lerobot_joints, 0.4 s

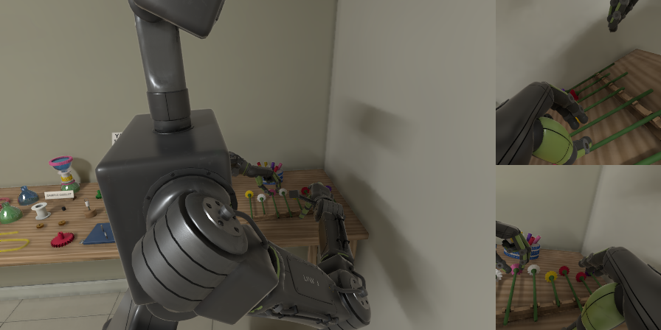R joints 45 -8 -73 69 57 -19 10, 405 316 116, -11 65 -75, 56 67 49, 96, tips 15 -12 123, 21 106 124, 4 106 125, -13 107 122, -28 104 102. L joints -40 44 36 94 -67 40 117, 337 510 62, 39 -20 -90, -90 13 -42, 17, tips 15 -31 124, 23 -63 125, 6 -63 125, -10 -41 65, -21 -39 59. Torso joints 455. Base. Camera 63 -461 637, 16 90 -41, 98 -19 -4
{"right_j1.pos": 44.6, "right_j2.pos": -7.8, "right_j3.pos": -73.4, "right_j4.pos": 68.8, "right_j5.pos": 56.9, "right_j6.pos": -19.4, "right_j7.pos": 9.9, "right_grip.pos": 100, "right_thumb_x.pos": 15.0, "right_thumb_y.pos": -12.0, "right_thumb_z.pos": 123.1, "right_index_x.pos": 21.1, "right_index_y.pos": 105.6, "right_index_z.pos": 124.2, "right_middle_x.pos": 4.0, "right_middle_y.pos": 106.3, "right_middle_z.pos": 125.3, "right_ring_x.pos": -12.5, "right_ring_y.pos": 106.7, "right_ring_z.pos": 121.6, "right_little_x.pos": -28.1, "right_little_y.pos": 104.4, "right_little_z.pos": 102.2, "left_j1.pos": -40.1, "left_j2.pos": 44.1, "left_j3.pos": 36.0, "left_j4.pos": 93.6, "left_j5.pos": -66.7, "left_j6.pos": 39.8, "left_j7.pos": 117.3, "left_grip.pos": 17, "left_thumb_x.pos": 15.3, "left_thumb_y.pos": -31.4, "left_thumb_z.pos": 124.0, "left_index_x.pos": 23.4, "left_index_y.pos": -63.4, "left_index_z.pos": 125.3, "left_middle_x.pos": 5.8, "left_middle_y.pos": -62.9, "left_middle_z.pos": 125.2, "left_ring_x.pos": -9.7, "left_ring_y.pos": -40.6, "left_ring_z.pos": 65.3, "left_little_x.pos": -21.1, "left_little_y.pos": -39.1, "left_little_z.pos": 59.2, "t1.pos": 455.5, "forward.pos": 0.0, "left.pos": 0.0, "turn_left.pos": 0.0}

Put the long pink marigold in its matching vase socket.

{"right_j1.pos": 44.6, "right_j2.pos": -7.8, "right_j3.pos": -73.4, "right_j4.pos": 68.8, "right_j5.pos": 56.9, "right_j6.pos": -19.4, "right_j7.pos": 9.9, "right_grip.pos": 100, "right_thumb_x.pos": 14.9, "right_thumb_y.pos": -12.0, "right_thumb_z.pos": 123.1, "right_index_x.pos": 21.1, "right_index_y.pos": 105.6, "right_index_z.pos": 124.3, "right_middle_x.pos": 3.9, "right_middle_y.pos": 106.3, "right_middle_z.pos": 125.3, "right_ring_x.pos": -12.6, "right_ring_y.pos": 106.7, "right_ring_z.pos": 121.6, "right_little_x.pos": -28.2, "right_little_y.pos": 104.3, "right_little_z.pos": 102.2, "left_j1.pos": -36.2, "left_j2.pos": 41.4, "left_j3.pos": 31.9, "left_j4.pos": 89.5, "left_j5.pos": -66.3, "left_j6.pos": 39.8, "left_j7.pos": 111.7, "left_grip.pos": 11, "left_thumb_x.pos": 15.4, "left_thumb_y.pos": -35.0, "left_thumb_z.pos": 124.1, "left_index_x.pos": 23.4, "left_index_y.pos": -59.8, "left_index_z.pos": 125.3, "left_middle_x.pos": 6.3, "left_middle_y.pos": -59.1, "left_middle_z.pos": 125.2, "left_ring_x.pos": -9.7, "left_ring_y.pos": -40.5, "left_ring_z.pos": 65.9, "left_little_x.pos": -21.2, "left_little_y.pos": -39.2, "left_little_z.pos": 59.7, "t1.pos": 455.5, "forward.pos": -0.2, "left.pos": -0.1, "turn_left.pos": 0.0}
